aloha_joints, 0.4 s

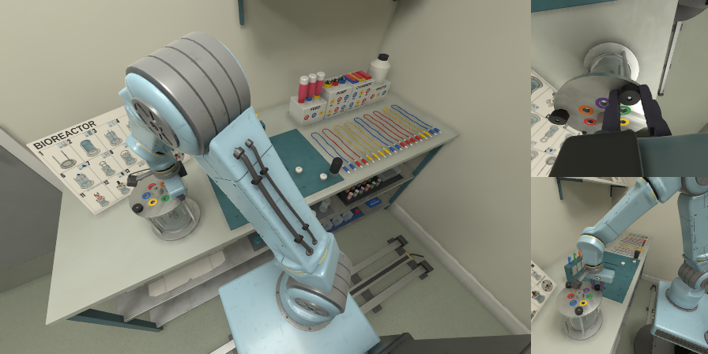R joints -40 26 -14 111 -4 51 90, 461 224 188, 0 1 -100, -99 -12 0, 25. Torso joints 528. Base. Camera 8 151 710, 56 -28 -78, -45 -90 0
[-0.693, 0.451, -0.242, 1.943, -0.073, 0.887, 1.575, 0.35, 0.528, 0.000, 0.000, 0.000]

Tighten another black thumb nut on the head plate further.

[-0.743, 0.454, -0.314, 1.951, -0.029, 0.888, 1.791, 0.01, 0.528, 0.000, 0.000, 0.000]
